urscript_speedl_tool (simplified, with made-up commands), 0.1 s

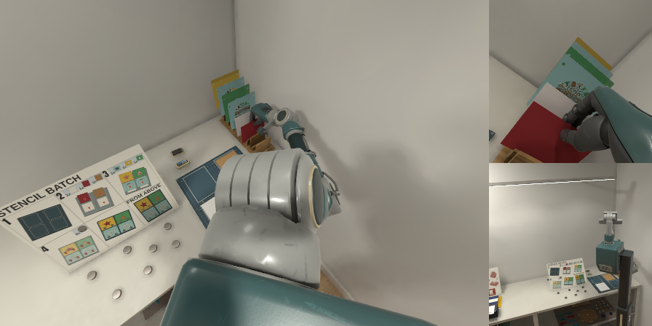R 42 651 651, -23 92 32, -54 -40 74, 0, tips 15 38 125, 24 54 127, 6 53 126, -10 41 66, -21 39 60. Base. Head -77 57. Camera 786, 0 84 55, 100 0 0

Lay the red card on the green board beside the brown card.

speedl(in_tool([0.000, 0.000, 0.000, 0.00, 0.00, 0.00]), a=5)
rq_move(255)
set_thumb([-0.001, 0.038, -0.018])
set_index([-0.007, -0.017, -0.017])
set_middle([0.000, -0.008, -0.010])
set_ring([0.001, -0.004, -0.022])
set_little([0.010, 0.000, -0.020])
set_base([0.000, 0.000, 0.00])
set_head([0.00, 0.00])
